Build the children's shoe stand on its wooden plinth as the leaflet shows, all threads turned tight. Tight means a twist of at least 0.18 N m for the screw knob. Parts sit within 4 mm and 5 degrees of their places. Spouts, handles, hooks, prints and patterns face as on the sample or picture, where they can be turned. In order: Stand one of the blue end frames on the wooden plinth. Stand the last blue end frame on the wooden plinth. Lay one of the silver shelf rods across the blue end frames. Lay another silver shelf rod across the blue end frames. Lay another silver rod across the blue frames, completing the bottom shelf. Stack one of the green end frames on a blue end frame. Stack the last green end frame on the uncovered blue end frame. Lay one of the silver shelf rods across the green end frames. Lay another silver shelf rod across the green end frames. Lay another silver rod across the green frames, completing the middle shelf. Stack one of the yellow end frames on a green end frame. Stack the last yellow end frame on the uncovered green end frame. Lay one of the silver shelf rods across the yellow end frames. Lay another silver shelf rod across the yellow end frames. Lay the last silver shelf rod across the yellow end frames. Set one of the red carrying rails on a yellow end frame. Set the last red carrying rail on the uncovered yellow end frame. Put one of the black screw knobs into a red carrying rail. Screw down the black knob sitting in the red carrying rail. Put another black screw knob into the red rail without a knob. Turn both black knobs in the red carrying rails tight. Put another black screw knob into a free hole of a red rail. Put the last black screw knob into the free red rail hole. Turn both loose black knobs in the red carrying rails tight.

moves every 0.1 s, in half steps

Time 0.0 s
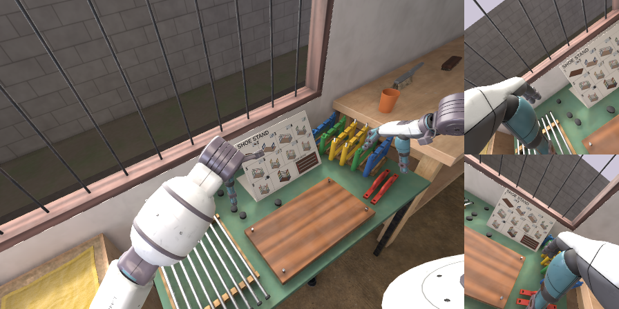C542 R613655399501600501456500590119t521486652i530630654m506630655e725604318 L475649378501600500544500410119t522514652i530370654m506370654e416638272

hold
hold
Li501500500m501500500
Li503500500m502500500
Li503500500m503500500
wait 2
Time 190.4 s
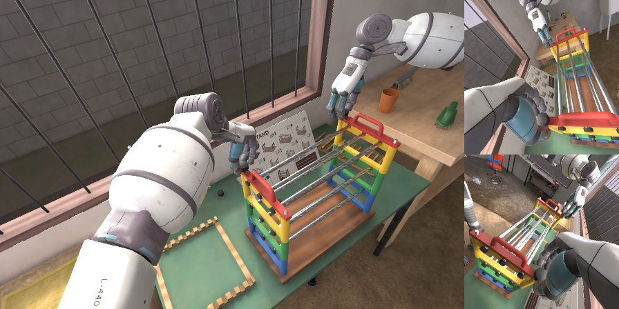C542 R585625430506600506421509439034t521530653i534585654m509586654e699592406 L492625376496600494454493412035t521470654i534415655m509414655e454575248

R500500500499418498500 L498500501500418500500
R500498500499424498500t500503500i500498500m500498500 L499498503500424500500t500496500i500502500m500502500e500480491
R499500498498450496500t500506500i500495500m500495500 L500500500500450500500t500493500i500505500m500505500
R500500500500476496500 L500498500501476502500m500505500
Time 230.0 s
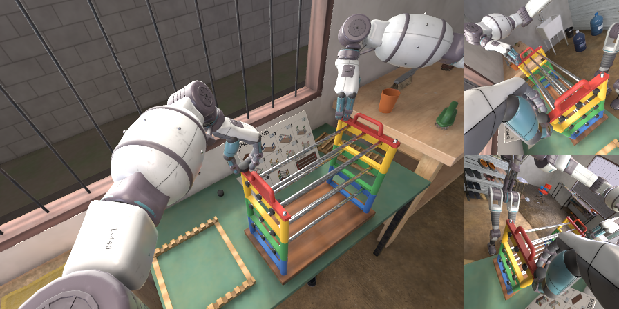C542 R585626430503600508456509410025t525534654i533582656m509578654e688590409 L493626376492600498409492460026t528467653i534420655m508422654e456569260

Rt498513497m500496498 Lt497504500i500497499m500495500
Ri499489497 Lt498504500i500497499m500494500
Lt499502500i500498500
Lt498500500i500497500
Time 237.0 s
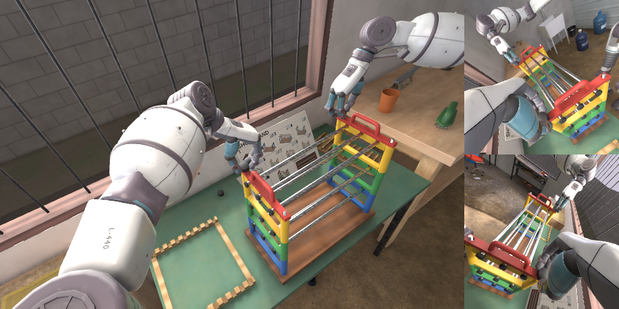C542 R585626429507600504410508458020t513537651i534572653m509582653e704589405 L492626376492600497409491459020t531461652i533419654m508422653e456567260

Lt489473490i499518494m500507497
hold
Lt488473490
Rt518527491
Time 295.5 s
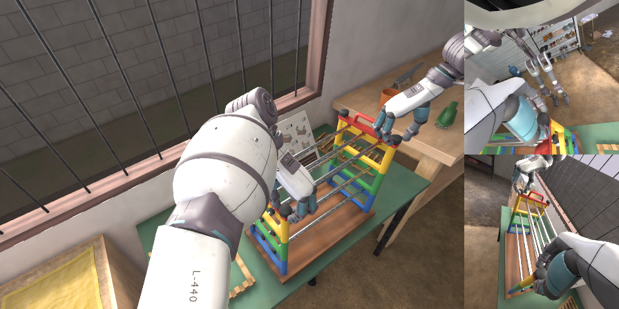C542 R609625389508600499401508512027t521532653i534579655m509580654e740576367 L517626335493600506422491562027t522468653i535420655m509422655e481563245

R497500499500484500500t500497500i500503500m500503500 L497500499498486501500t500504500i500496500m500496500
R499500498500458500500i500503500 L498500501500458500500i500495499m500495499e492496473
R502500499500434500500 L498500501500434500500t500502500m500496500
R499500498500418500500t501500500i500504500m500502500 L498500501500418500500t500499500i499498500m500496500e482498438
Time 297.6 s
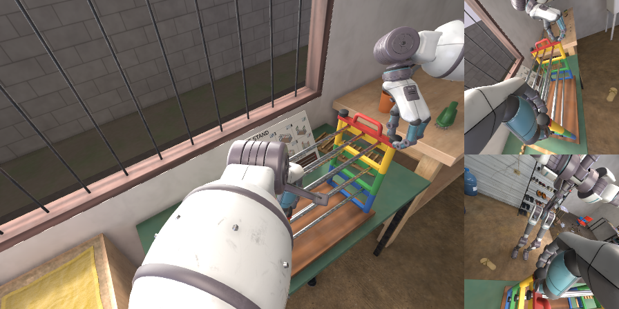C542 R609625389498600509511509401024t522534653i534578654m509579654e705580378 L517626336496600493458492410025t521467653i534422655m509422655e475556208

Rt500511498m500494498 Lt501492498i499504499
R500500500500518500500i499494499 L500500500500516500500t501491498i499505498m500503498
R500500500500546500500 L500500500500546500500
R500502500500570500500t501511497e553500491 L502502499498570501500e500516538
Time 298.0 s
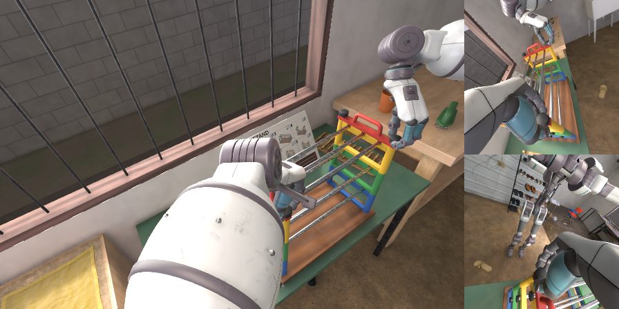C542 R609625389500600509490509401023t521534653i534577655m509579654e707581378 L516626335494600494440491421024t521466653i534422655m509422654e475557210

R499502503500584500500 L503500501498584501500t501490498i499506499m500504499
R499502503499590503500e575496481 L503500501497590499500t501489498
R499502503499596503500 L500502500497596499500t501488497i499507498
R499502503501602502500 L500502500497602499500e511508587
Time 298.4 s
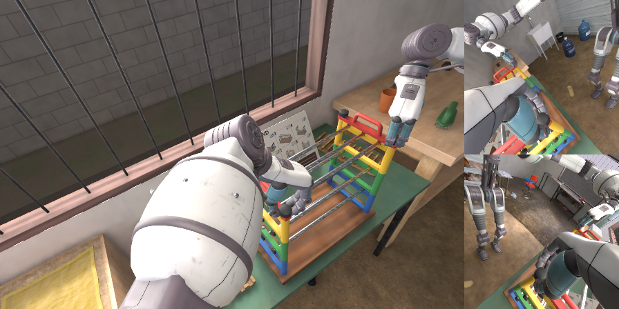C542 R609625389507600506431509428023t521534653i534577655m509578654e722580374 L517626335491600499404491474024t521466653i534422655m509423654e476561222

R499502503501602502500 L502502499498602501500
R499502503500598504500e574486470 L503500501498598501500e519500586
R499502503500592504500t501505499i500497499m500498499 L501500502498592501500t501495499i500503499m500502499
R500502504502588504500t500501500i500501500m500501500 L500500500496586502500t500499500i500500501m500499500e522494571
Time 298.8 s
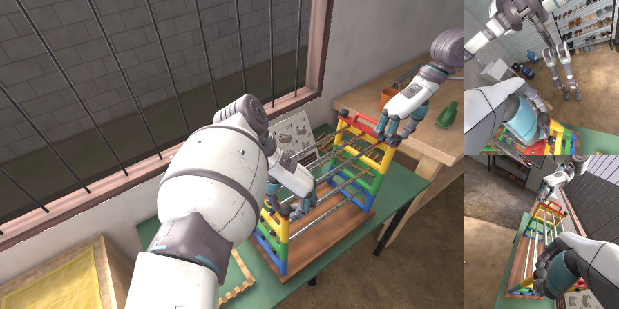C542 R609625389509600501401509489024t521533653i534577655m509578654e736577369 L517626335492600505409491541024t521466653i534421655m509422654e479562238

R499502503501566502500t500499500 L500502500496566502500t500501500i500499500
R500500500501536502500i500501500m500501500 L498500501497538503500m500499500
Ri500501500m500501500 L498502501499512503500t500501500i500499499m500499500
R498500501501498502500t500499500i500502500m500502500 L498500501498496501500t500501500i500498500m500498500
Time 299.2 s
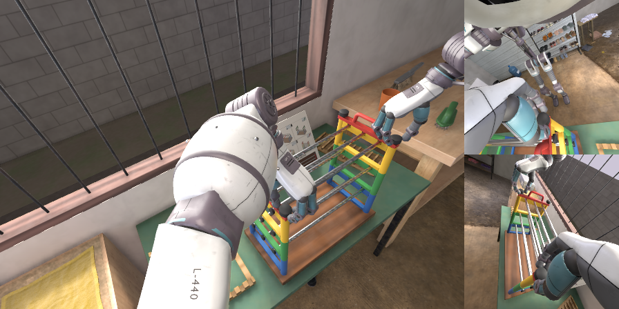C542 R609625389508600499401508512027t521532653i534579655m509580654e740576367 L517626336493600506422490561028t521468653i534419655m509421654e481562245

R500500500501474502500t500496500i500504500m500504500 L500500500500474500500t500504500i499496500m500496500
R500500500500448500500m500503500 L500500500500448500500t500503500e489498466
R499500498500426500500t500498500i500503500m500503500 L498500501500426500500t500501500i500497500m500496500
R498500496500412500500t500501500i500503500e451508522 L498500501500414500500t500499500e483496433
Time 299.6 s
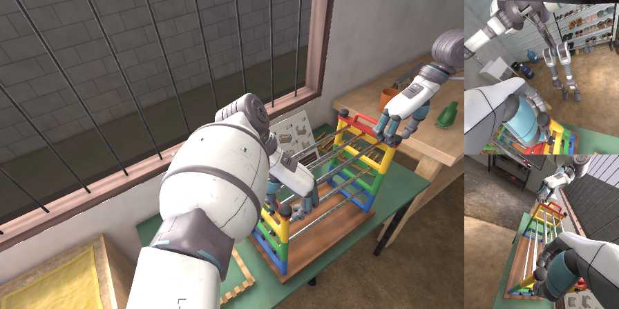C542 R609626389507600503404507473034t521529653i534583655m509584654e736578369 L517626336490600502404490526035t521471653i533416655m509416654e479562239

R499500498499404498500t500502500 L498500501502406499500
R499496498499398498500 L498498501502398499500t500499500e483492411
R501500497499396498500 L500500500502396499500
R501500497499400498500e416504528 L500498500504400498500e489484415
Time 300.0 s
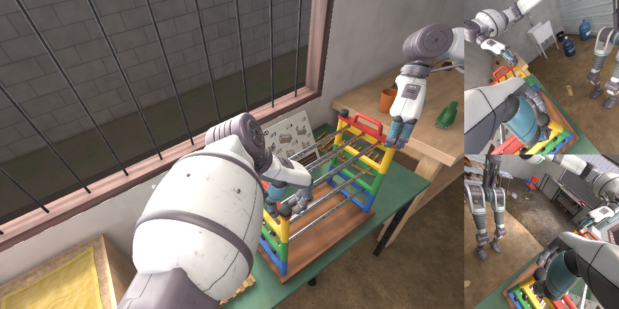C542 R609625389503600508446508416034t521530653i534585655m509585654e722580374 L517626336491599495411489456034t521470653i534415655m509415654e476560223

R502500499501404497500 L500498500504404498500
R500498500501410497500 L500498500504412498500
R500498500501420497500t500501500i500498500m500499500e432494514 L501496502504420500500t500498500i500502500m500501500e502478451
R500500500500446496500t500505500i500495500m500496500 L501498502504446500500t500495500i500506500m500505500
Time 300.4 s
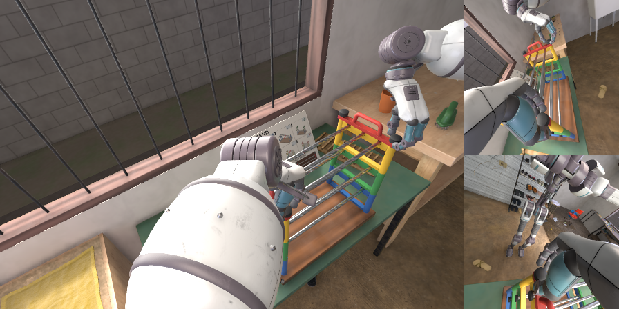C542 R609625389498600509503509400032t521531653i534584655m509584654e708580378 L516626336495600492451491413032t521469653i534416655m509416654e475557211

R500500500501472497500 L503498501504472500500t500495500
Rt500504500i500495500m500496500 Lt500501500i500506500m500505500
Rt500499500i500495500m500496500 L502502499500500500500t500502500i500501500m500505500
R500502500499504498500i500499500m500496500 L500502500500504500500m500505500
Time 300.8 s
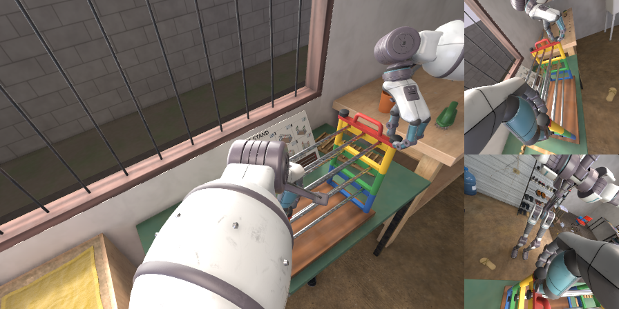C542 R609625389498600509510509401026t521533653i534579655m509579654e705580378 L517626336495600493457491410027t520469653i534421655m509422654e475555209

R500502500499510498500t500502500i499498500m499500500 L500502500500510500500m500502500
R498502501500532500500t501508499i499497499m500500499 L500502500500532500500t501494499i500504499
R498502501500558500500t502512498i499495499m500498499e542500492 L502502499500558500500t501490498i499506499m499502499e499512527
R501502502500578500500t502513497i499494498m500495498 L502502499500576500500t501487497i499507498m499504498
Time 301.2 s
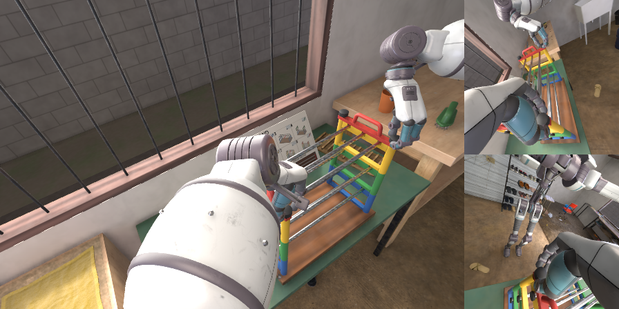C542 R609625389502600509481509402024t521534653i534578655m509579654e709580378 L517626336493600495433491426024t521467653i534422655m509423654e475557211

R501500502500586500500 L503500501498586501500
R501502502499594503500t502512497i499493498m500495498e580496479 L502502499497594499500t501488497i499507498m500505498e505516573
R499500503499602503500m500495499 L500500500497600499500
R499500503501604502500 L500500500498602501500e514506588
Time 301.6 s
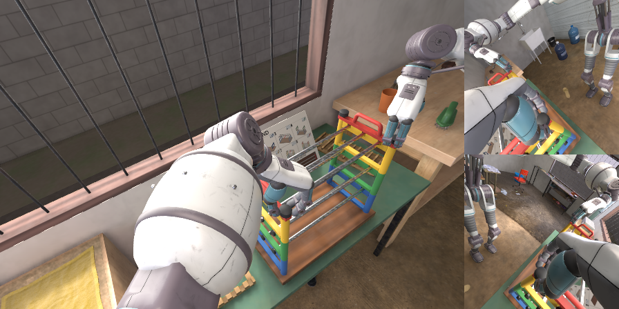C542 R609626389508600505423509437023t521535653i534578655m509578654e724579374 L517626335491600500402491485023t522466653i534422655m509424654e476561224

R499500503502600504500 L500500500498600501500
R499500503502594504500t501508498i499495499m500497499 L500500500498596501500t500492499i499505499m500503499e520498583
R501500502500588504500t500502500i500499500m500499500 L500502500496590502500t500498500i500501500m500501500
R500500500502576504500t499500500i500501500m500501500 L500500500497576503500t500501500i500499500m500499500
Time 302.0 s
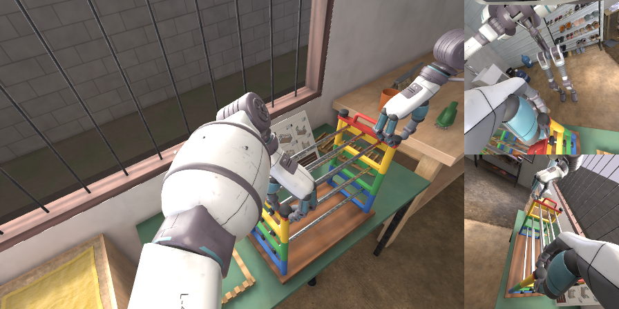C542 R609625389509600500400509497024t520533653i534578655m509578654e737576368 L517626335493600506413491549024t522467653i534422655m509423654e479562240

R500500500501550502500t500499500e524488489 L500502500496548502500e512494541
R498500501501522502500i500501500m500501500 L498500501498520501500i500499500m500499500
R498500501501502502500t501499500i500502500m500501500 L498500501499502503500t500501500i500499500m500498500
R499500498501484502500t501497500i500504500m500504500 L498500501499486503500t500504500i500496500m500495500
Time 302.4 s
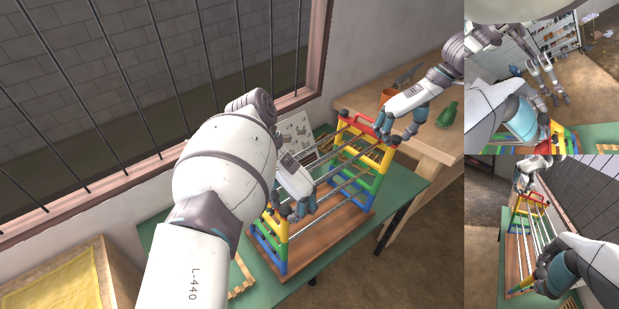C542 R608625389508600499401508510028t520532653i534580655m509580654e740575367 L517626335492600506421490560028t522469653i534420655m509421654e481561245

R501500497500458500500t501496500 L501500502498460501500i500496500
R500500500500434500500t501497500 L501500502500434500500t500502500i500496500m500497500e485502454
R500500500500418500500t501500500i500503500m500502500 L498500501502418499500t500499500i500497500m500497500
R499500498500410500500t500502500e443510524 L498500501502408499500t500498500m500497500e481498425
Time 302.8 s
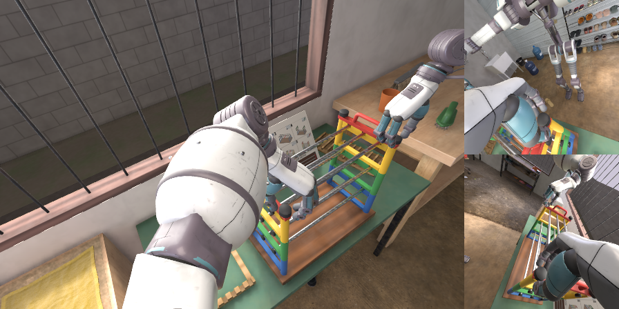C542 R609626389507600503407508463034t521529653i534584655m509584654e735578369 L517626336490599501402490516035t522471653i534415655m509416654e478561237

R498500496499402498500t500502500 L498500501502400499500
R499498498499396498500m500501500 L498498501504396498500e485490410
R501500497499396498500 L498500501504398498500
R502500499499400498500e415500526 L500498500504402498500e495482421
